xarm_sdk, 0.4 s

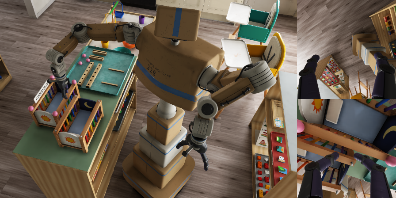R 386 -514 214, 0 0 -100, -67 -74 0, 34, tips 0 -26 146, 0 25 147. L 325 373 455, 0 0 -100, 0 -100 0, 126, tips 0 75 146, 0 -74 147. Base. Camera 861 561 1439, -50 -42 -76, -67 74 4
right.set_servo_cartesian([385.8, -514.4, 213.8, 180.0, -0.3, -41.9])
right.set_gripper_position(230)
right.move_thumb(0.0, -25.8, 146.0)
right.move_index(0.0, 24.9, 146.7)
left.set_servo_cartesian([325.2, 373.1, 455.1, -180.0, 0.2, 0.1])
left.set_gripper_position(850)
left.move_thumb(0.0, 74.5, 146.0)
left.move_index(0.0, -74.1, 146.5)
base.move(0.0, 0.0, 0.0)

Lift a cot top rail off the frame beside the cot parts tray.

right.set_servo_cartesian([397.7, -504.7, 220.2, 179.9, -0.1, -82.1])
right.set_gripper_position(232)
right.move_thumb(0.0, -26.3, 146.3)
right.move_index(0.0, 25.5, 146.6)
left.set_servo_cartesian([324.5, 373.1, 455.4, -180.0, 0.2, 0.0])
base.move(-0.1, 0.0, 0.0)
